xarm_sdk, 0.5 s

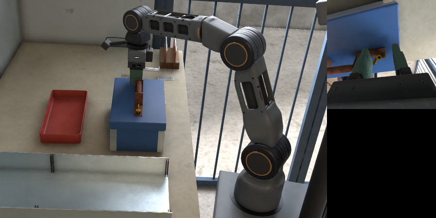R 483 -179 955, 0 0 -100, 19 -98 0, 41. Base. Camera 212 1094 1648, 12 -84 -53, -98 -18 6
arm.set_servo_cartesian([483.4, -179.2, 955.2, -179.9, 0.1, 10.7])
arm.set_gripper_position(373)
base.move(0.0, 0.0, 0.0)

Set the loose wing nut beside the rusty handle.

arm.set_servo_cartesian([472.8, -174.7, 946.1, -179.9, 0.1, 10.2])
